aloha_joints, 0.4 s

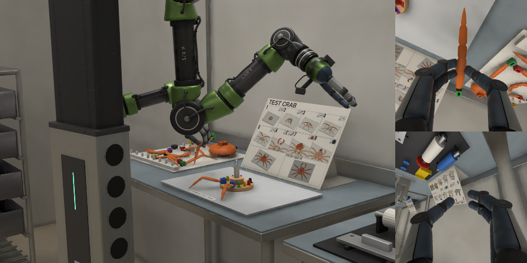R joints 50 -6 138 -40 -84 -92, 314 -603 1229, 46 -54 -71, 72 70 -6, 25, tips 0 -21 145, 12 20 147, -12 21 147. L joints -34 -11 113 -35 -103 -47, 429 76 1007, 43 -18 -88, -9 97 -24, 10, tips 0 13 144, 12 -14 146, -12 -13 147. Torso joints 816. Base. Camera -1042 -1391 1436, 69 70 -18, 71 -71 -2
[-0.590, -0.184, 1.980, -0.608, -1.801, -0.828, 0.08, 0.000, 0.013, 0.144, 0.012, -0.014, 0.146, -0.012, -0.013, 0.147, 0.865, -0.102, 2.408, -0.697, -1.471, -1.607, 0.20, 0.000, -0.021, 0.145, 0.012, 0.020, 0.147, -0.012, 0.021, 0.147, 0.816, 0.000, 0.000, 0.000]

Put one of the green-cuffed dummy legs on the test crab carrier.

[-0.810, -0.170, 1.973, -0.741, -1.725, -1.378, 0.00, 0.000, -0.004, 0.137, 0.012, 0.004, 0.138, -0.012, 0.004, 0.139, 0.866, -0.102, 2.408, -0.697, -1.471, -1.608, 0.20, 0.000, -0.021, 0.145, 0.012, 0.021, 0.147, -0.012, 0.021, 0.147, 0.816, 0.000, 0.000, 0.000]
